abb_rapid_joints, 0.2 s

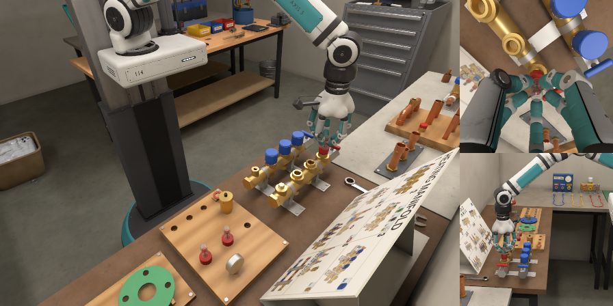R joints -25 55 73 0 52 -68, 656 279 131, 0 0 -100, -6 100 0, 26, tips 0 -21 146, 20 -7 147, 12 17 147, -12 17 146, -20 -6 146. Torso joints 785. Base. Camera 997 -326 585, -64 47 -61, 62 78 -5
MoveAbsJ [-25.0,54.9,73.0,0.1,51.8,-68.2], vmax, fine, tool0;
g_MoveTo 25.7;
Set_thumb [0.0,-20.9,146.4];
Set_index [19.7,-6.7,146.5];
Set_middle [12.5,16.7,146.8];
Set_ring [-12.0,16.9,146.3];
Set_little [-19.7,-6.3,146.1];
Set_torso [785.3];
Set_base [0.0,0.0,0.0];

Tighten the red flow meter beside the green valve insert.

MoveAbsJ [-25.0,54.9,73.0,0.1,51.9,-94.3], vmax, fine, tool0;
g_MoveTo 25.3;
Set_thumb [0.0,-20.2,146.6];
Set_index [19.8,-6.7,146.5];
Set_middle [12.0,16.0,146.3];
Set_ring [-12.2,16.4,146.4];
Set_little [-19.4,-6.3,145.9];
Set_base [-0.1,0.0,0.0];
